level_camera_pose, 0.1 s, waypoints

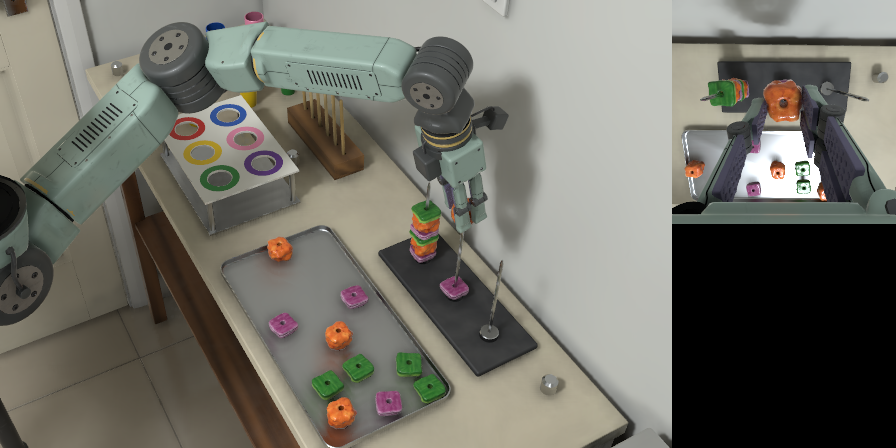R 168 844 892, 21 97 12, 48 0 -88, 34. Base. Camera 1049, 0 70 71, 100 1 0
R542711473521597512548500412034 B500500500

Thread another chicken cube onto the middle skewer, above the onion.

R542717473521597512548500412032
